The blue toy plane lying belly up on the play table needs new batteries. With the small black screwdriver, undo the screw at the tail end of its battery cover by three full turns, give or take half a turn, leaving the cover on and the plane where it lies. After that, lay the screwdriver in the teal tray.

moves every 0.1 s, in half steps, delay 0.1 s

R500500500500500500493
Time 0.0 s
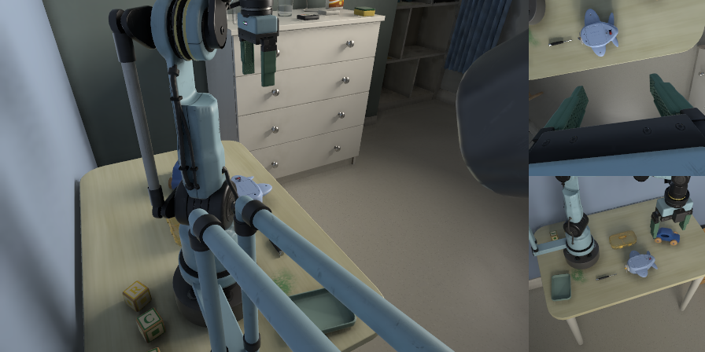C533 R497555438500600500456500590094

R508512492500492500500
R518530482498478500482
R530552466496462500500
R538568452494448498471
R539576442494442498500
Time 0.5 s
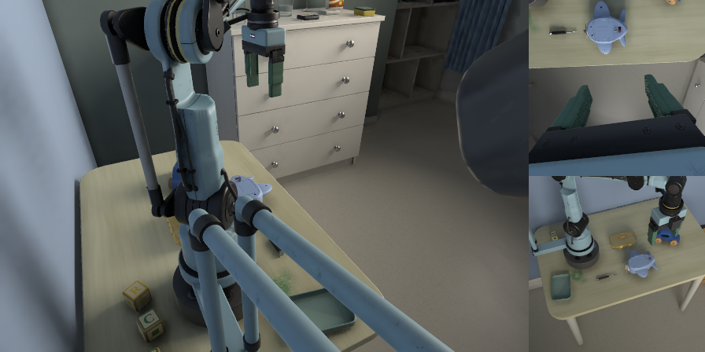C533 R502565432501600498436502577066

R537578438494442500488
R533578432494442502500
R525576430494442502490
R519576426494442502500
R515572426494442502494
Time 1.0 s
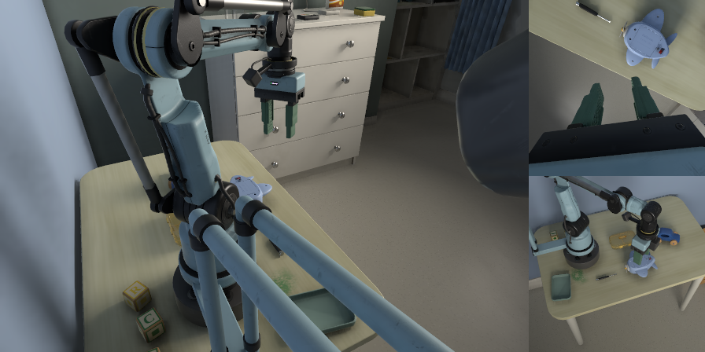C533 R510584415501600494407503537044

R509572422492444504500
R503572420492444504500
R497572420492446506500
R493572420494446506500
R489566424494450506500
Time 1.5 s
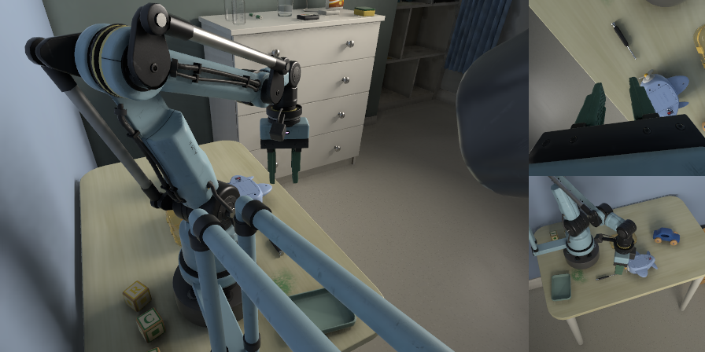C533 R510603395501599490401500490038

R485560430494454506500
R485550442496462506500
R488540454496470506500
R490528468498478504500
R492518478498486502500
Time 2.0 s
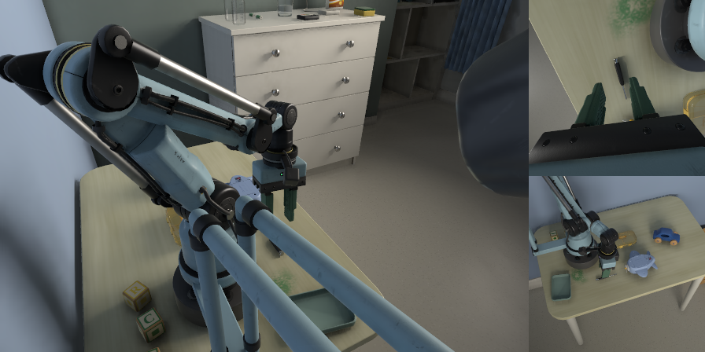C533 R507615382499599487408494460038

R496510488498492502500
R498504494
hold
hold
hold
R504514496500500500497
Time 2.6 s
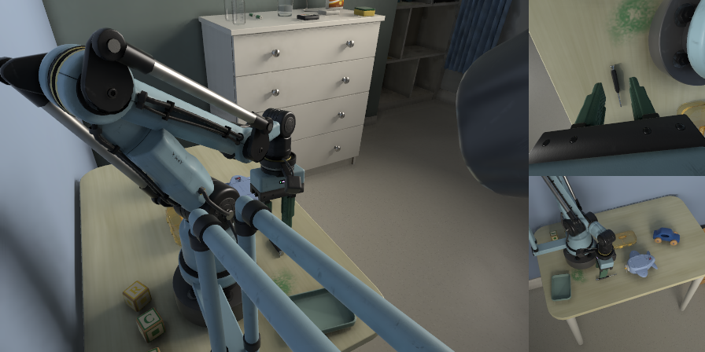C533 R506616380499599486410493457038

R506532492500498500496
R508548488
R508554488
R506546490
R502534496500500498497
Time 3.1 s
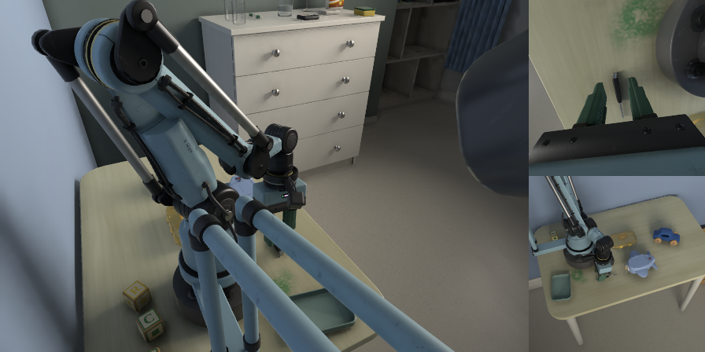C533 R508625378499599486410493456034

R500522498
R500514500500500500497
hold
R500502500500500500497
hold
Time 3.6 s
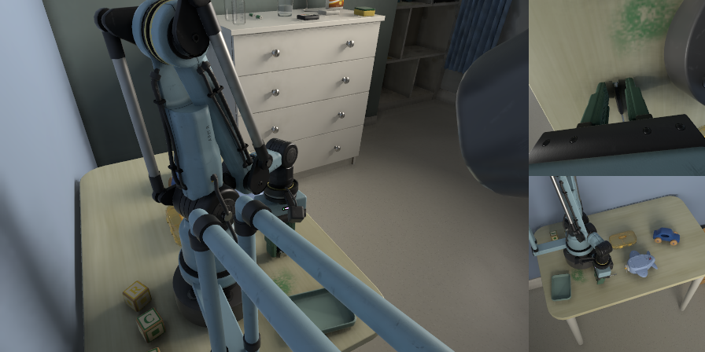C533 R508630377500599486410493456025

R500500500500500500497
hold
R500500500500500500497
hold
R500500500500500500497
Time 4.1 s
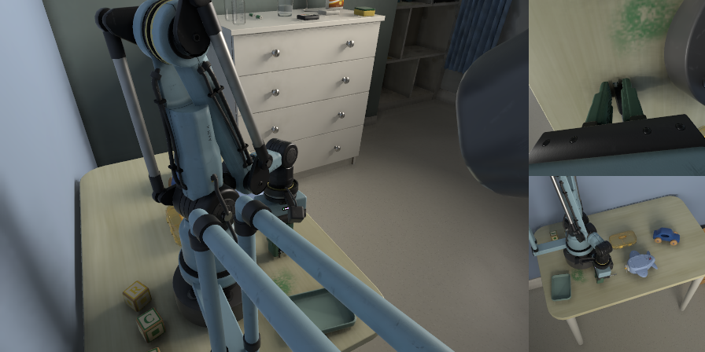C533 R508630377500599486410494456019

hold
R500500500500500500497
hold
R500500500500500500497
hold
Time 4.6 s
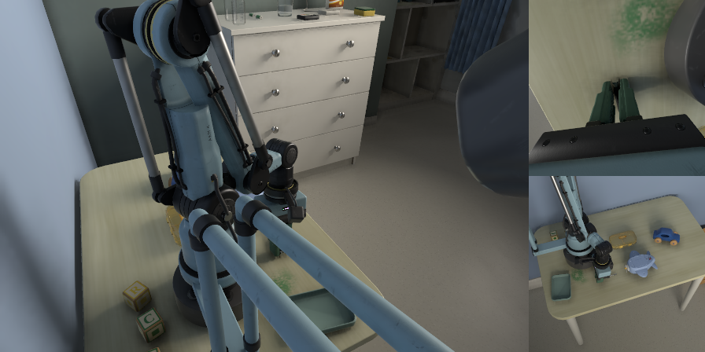C533 R508630377500599486410494456010

R500500500500500500497
hold
hold
hold
R500480502
R500458504
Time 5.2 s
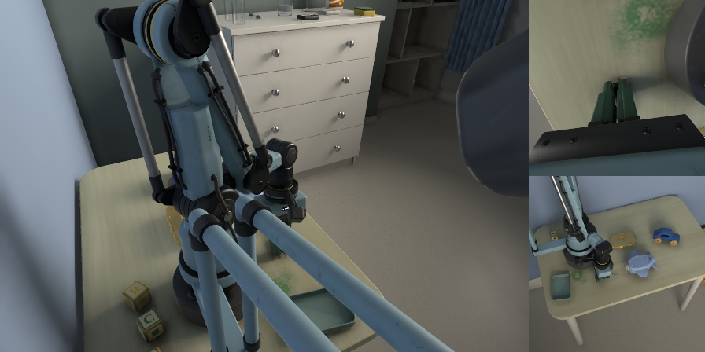C533 R508629377500599486410494456009

R496442512504508504500
R494430530508520508500
R489426550510534514500
R481444580512550522500
R475464606512566532500
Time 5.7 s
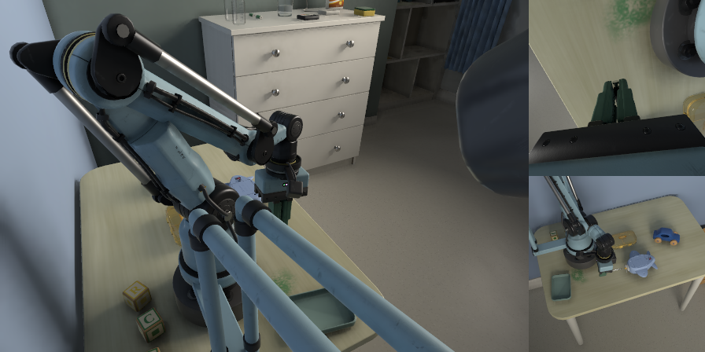C533 R506614385491599492405489471009

R473480620508574540500
R471486624504576544500
R467488624499576550500
R465488622493574554500
R465490616485572558500
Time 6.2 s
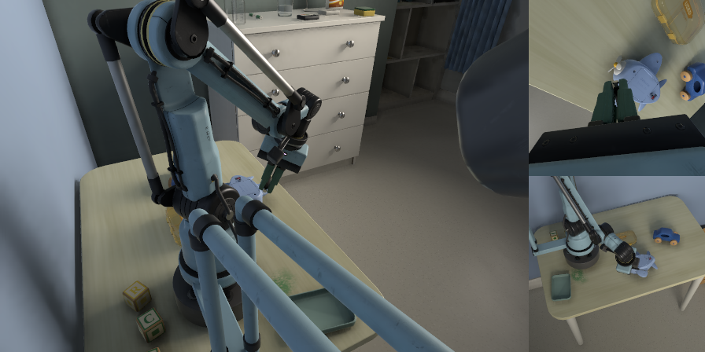C533 R499609414458590511415457529009

R463490612479566560500
R463490608473562564500
R465490602467556566500
R469490592461548568500
R471488584457542570500
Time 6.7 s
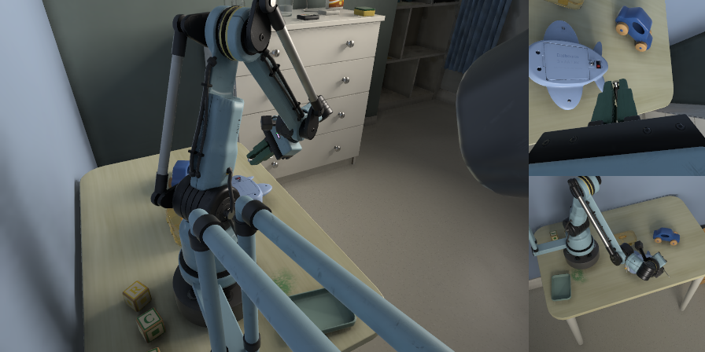C533 R490607441426563524472439574009

R473488574451534571500
R475488568447528571500
R479490558445520571500
R482494548447512567500
R488512532457504552500
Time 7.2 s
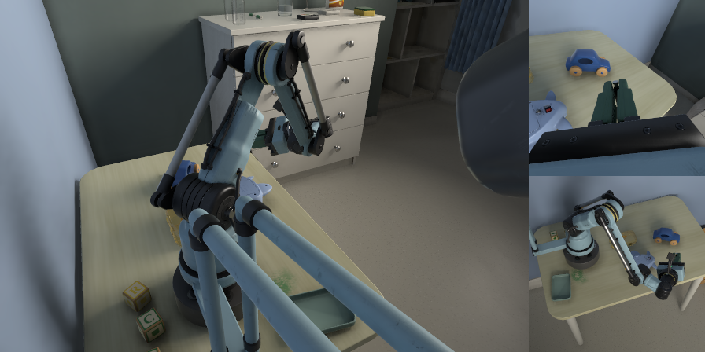C533 R484604458406523526521477595009

R494528518470500532500
R498532508484500516500
R498524504
R500514500
hold
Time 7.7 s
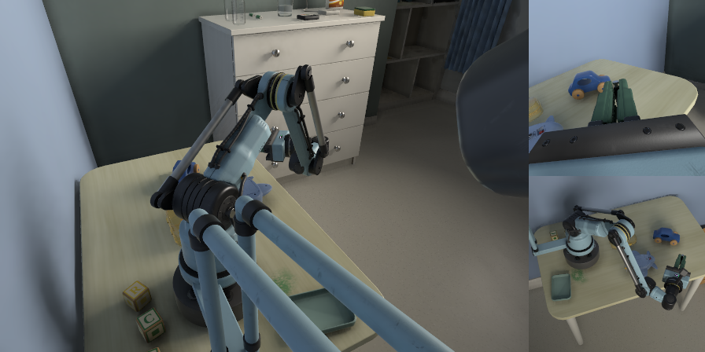C533 R483609462403507524524500597009

hold
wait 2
R500502500
R500504500
R500504500
R500504500
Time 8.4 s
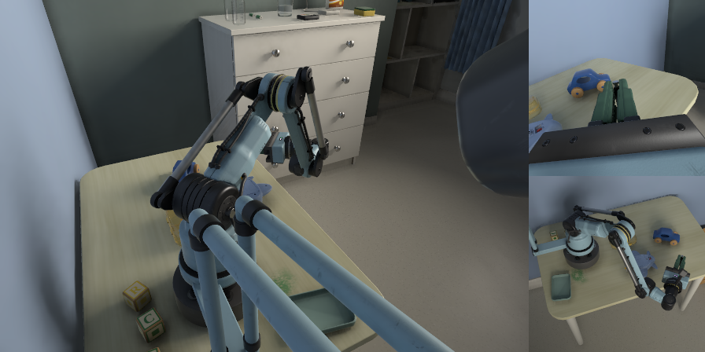C533 R483610461403508524524500597009

R500504500
R500504500
R500500500
hold
hold
hold
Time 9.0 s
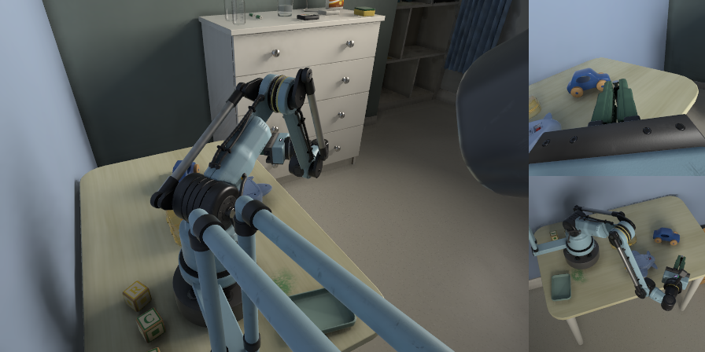C533 R483610461403508524524500597009

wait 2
R502502500
R504502500
R510502498
R518502496
R524502494
R526504494
R522506494498500490500
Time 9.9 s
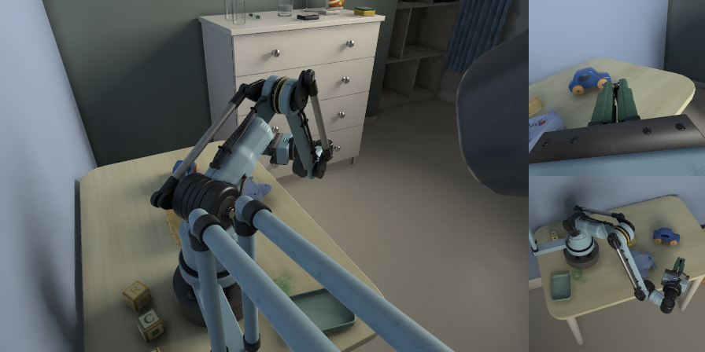C533 R487610460403507524524500597010

R516506496496500482500
R510506498492500472500
R504506500490500464500
R500506500490500458500
R498506500490500458500
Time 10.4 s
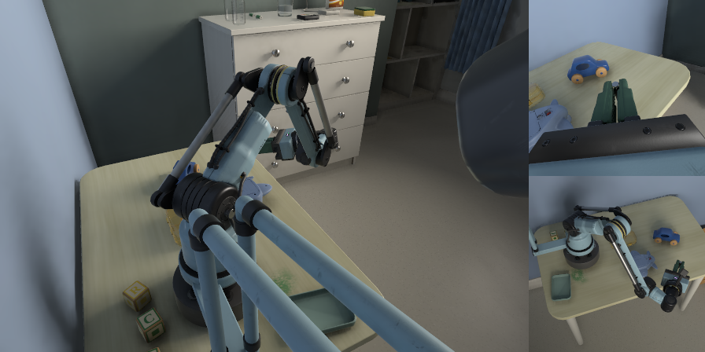C533 R489611460408530523524500597010

R498506500490500458500
R498506500490500458500
R500506500490500458500
R498506502490500458500
R498508502490500458500
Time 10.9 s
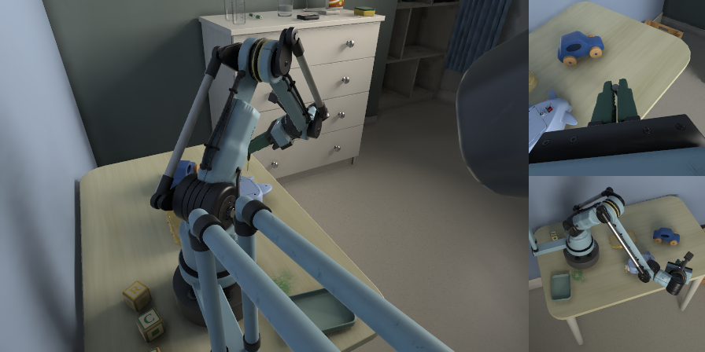C533 R489611460423561519524500597010

R498508500490500458500
R500508500490500458500
R500508500492500458500
R500508500492500458500
R500506500490500458500
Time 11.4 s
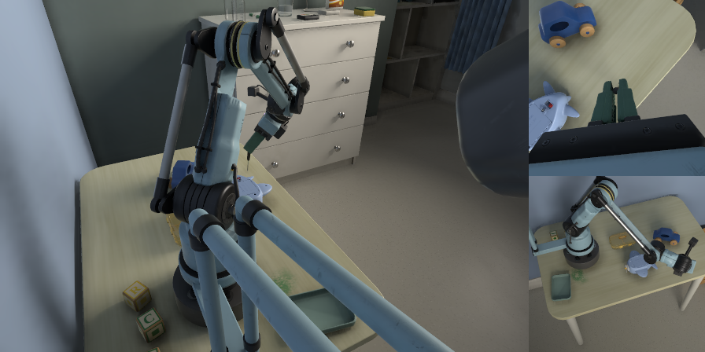C533 R489612460449585513524500597010

R500506500490500460500
R500506500490500460500
R500506500490502458500
R500506500492500460500
R500506500494500466500
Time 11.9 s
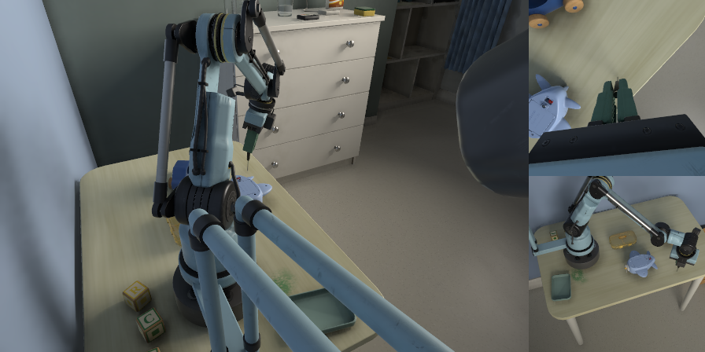C533 R489612460480598505524500597010

R500504500494500474500
hold
R500504500498500494500
hold
hold
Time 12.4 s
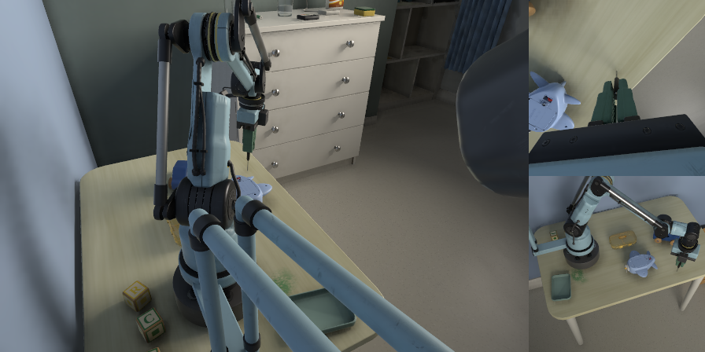C533 R489613460492600502524500597009

R494488502498510490495
R488470502496526482500
R490442502494560486500
R496424500496592494500
R500426500500608500500
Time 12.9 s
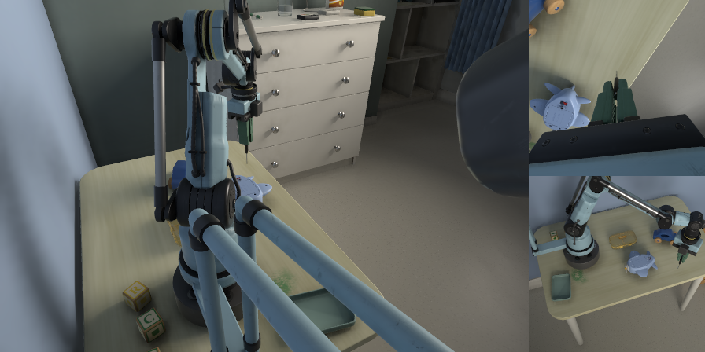C533 R487603460500600500558500582009

R498440500500606500500
R500466500500568500500
R500486500500528500500
hold
hold
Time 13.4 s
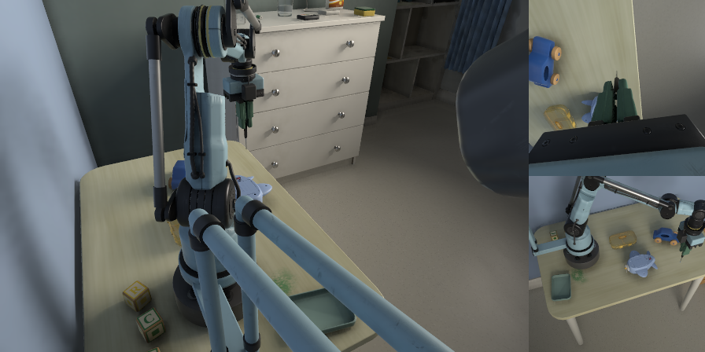C533 R487594460500600500590500544009

R498498474500502500500
R495494446500506500500
R493490418500510500500
R491490402500512500500
R491496392498512500500
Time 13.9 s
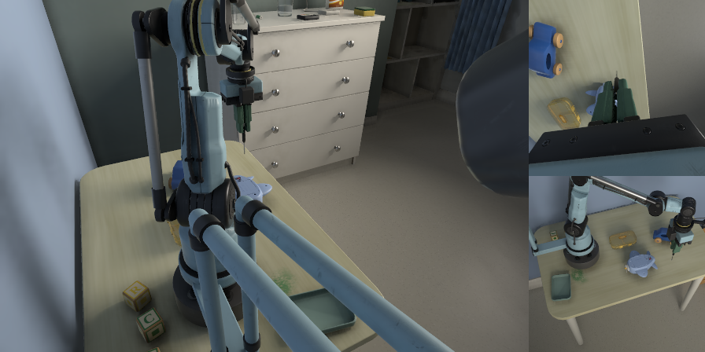C533 R486593446500600501592499538009

R491504392498514500500
R493512412498514500500
R493518434500512500500
R496520464498510500500
R498518484498508500500
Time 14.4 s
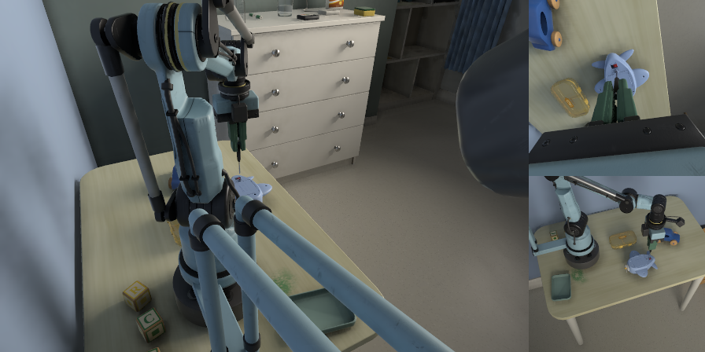C533 R484596427500600500596500528009

R500510498500506500500
hold
hold
hold
R502502500
R502504500
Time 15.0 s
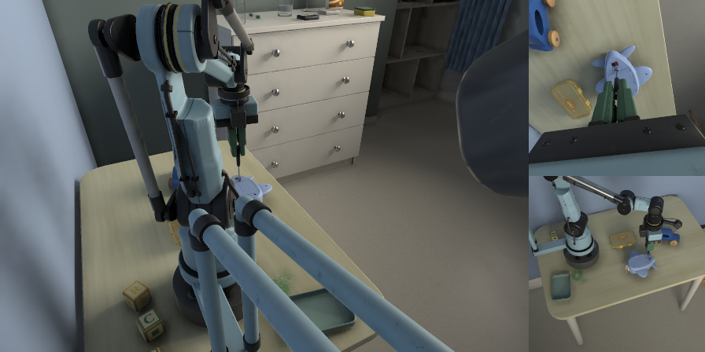C533 R484597426500600500597500526009

R500506500
R500506500
R500506500
R500506500
hold
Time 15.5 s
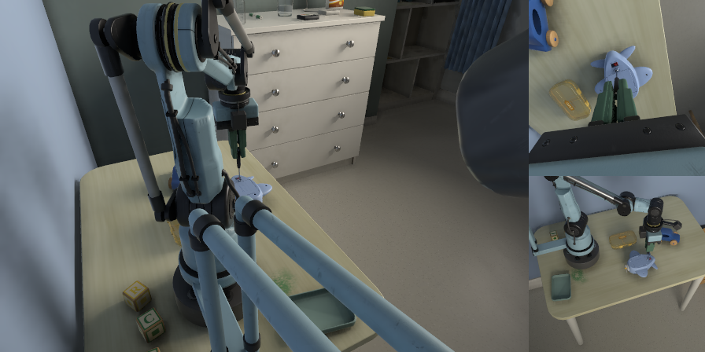C533 R484599426500600500597500526009

R500504500
hold
hold
R500504500498456500500
R500504500498410500500
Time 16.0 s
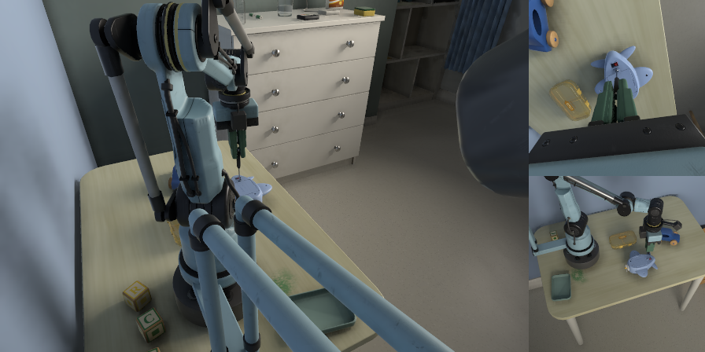C533 R484599427500600500594500534009

R500504498500386500500
R502504498500384500500
R502504498500382500500
R500504500500382500500
R500504500500382498500
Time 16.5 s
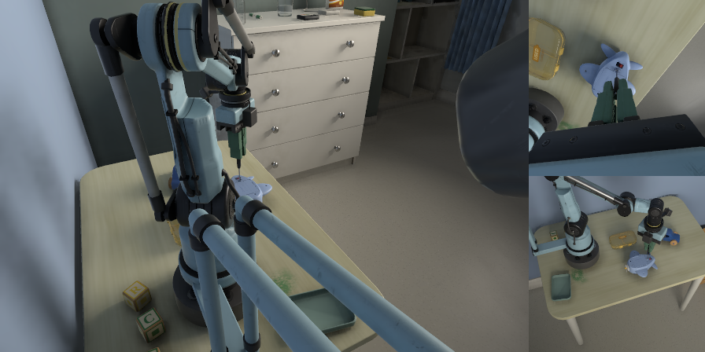C533 R484599426500600500523500597009

R500504500500382498500
R502504500500384500500
R502504500500382500500
R500504498500382498500
R500504498500382498500
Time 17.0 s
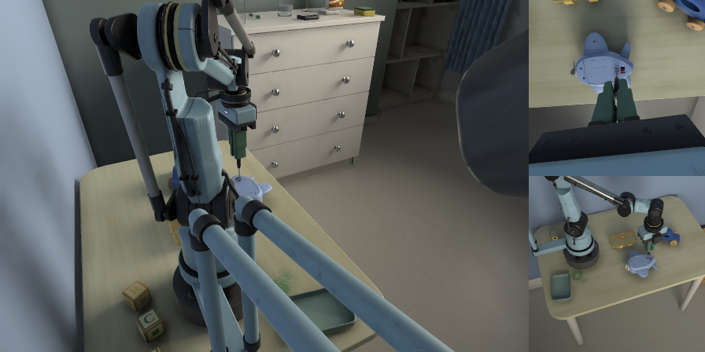C533 R484599427500600501431499572009

R500504498500384498500
R500504500498382500500
R500504500498382498500
R500504500500382498500
R500504498500382500500
